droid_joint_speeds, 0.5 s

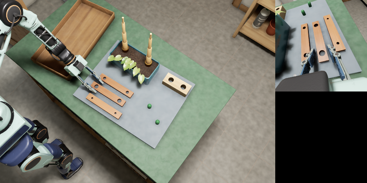R joints -18 57 -7 113 109 -43 -16, 456 -123 42, 7 -72 -69, -99 -11 1, 48. Torso joints 452. Base. Camera 181 -638 1276, 29 24 -93, 64 -76 0

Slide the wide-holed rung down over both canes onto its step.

[0.00, 0.00, 0.00, 0.01, -0.02, 0.01, 0.01, 0.94, 0.000, 0.000, 0.000, 0.000]
